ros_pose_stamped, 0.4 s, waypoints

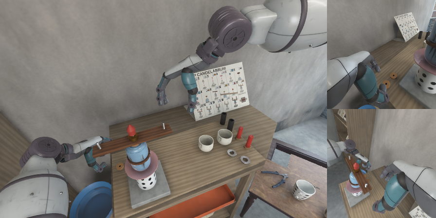R 699 -104 369, -9 23 -97, 95 31 -2, 87, tips 21 4 153, 34 112 154, 9 112 154. L 868 160 112, -22 -29 -93, -71 71 -6, 28, tips 25 -24 133, 24 -92 135, 9 -54 93. Camera 374 142 652, 69 -41 -59, -57 -81 -10
right_pose: {position: {x: 0.6992, y: -0.1042, z: 0.3690}, orientation: {x: -0.582, y: -0.803, z: -0.068, w: 0.108}}
right_gripper: {position: 0.0874}
right_thumb: {thumb_x: 0.0209, thumb_y: 0.0039, thumb_z: 0.1530}
right_index: {index_x: 0.0339, index_y: 0.1118, index_z: 0.1543}
right_middle: {middle_x: 0.0091, middle_y: 0.1116, middle_z: 0.1542}
left_pose: {position: {x: 0.8676, y: 0.1598, z: 0.1116}, orientation: {x: 0.371, y: -0.910, z: 0.096, w: 0.159}}
left_gripper: {position: 0.0281}
left_thumb: {thumb_x: 0.0245, thumb_y: -0.0245, thumb_z: 0.1334}
left_index: {index_x: 0.0245, index_y: -0.0917, index_z: 0.1353}
left_middle: {middle_x: 0.0085, middle_y: -0.0543, middle_z: 0.0929}

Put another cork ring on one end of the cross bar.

right_pose: {position: {x: 0.6886, y: -0.2126, z: 0.3467}, orientation: {x: -0.502, y: -0.837, z: -0.112, w: 0.187}}
right_gripper: {position: 0.0887}
right_thumb: {thumb_x: 0.0209, thumb_y: 0.0033, thumb_z: 0.1530}
right_index: {index_x: 0.0339, index_y: 0.1125, index_z: 0.1542}
right_middle: {middle_x: 0.0091, middle_y: 0.1123, middle_z: 0.1542}
left_pose: {position: {x: 0.8913, y: 0.1455, z: 0.0634}, orientation: {x: 0.328, y: -0.941, z: 0.030, w: 0.080}}
left_gripper: {position: 0.0283}
left_thumb: {thumb_x: 0.0246, thumb_y: -0.0242, thumb_z: 0.1333}
left_index: {index_x: 0.0245, index_y: -0.0917, index_z: 0.1355}
left_middle: {middle_x: 0.0085, middle_y: -0.0544, middle_z: 0.0933}
